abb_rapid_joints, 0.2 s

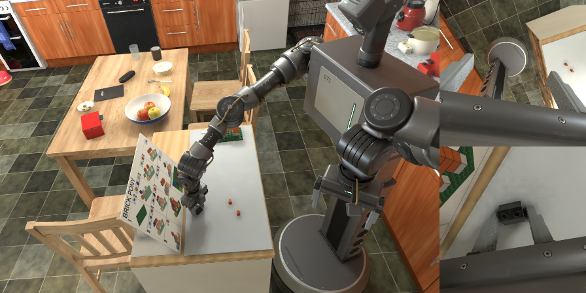R joints 75 -6 -120 30 -62 16 12, 630 -105 25, 0 0 -100, -84 -54 0, 41. L joints 154 51 -122 135 -79 41 -154, 351 339 462, 0 0 -100, 64 -77 0, 110. Torso joints 880. Base. Camera 701 633 1078, -19 -70 -69, -94 33 -8
T_ROB_R: MoveAbsJ [75.2,-6.3,-120.4,30.4,-61.7,15.8,11.9], vmax, fine, tool0;
T_ROB_R: g_MoveTo 41.5;
T_ROB_L: MoveAbsJ [154.0,51.0,-121.7,134.7,-79.3,41.4,-153.9], vmax, fine, tool0;
T_ROB_L: g_MoveTo 110.0;
Set_torso [880.1];
Set_base [0.0,0.0,0.0];

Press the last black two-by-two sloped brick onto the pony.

T_ROB_R: MoveAbsJ [75.2,-6.4,-120.5,30.2,-61.7,15.9,11.8], vmax, fine, tool0;
T_ROB_R: g_MoveTo 1.5;
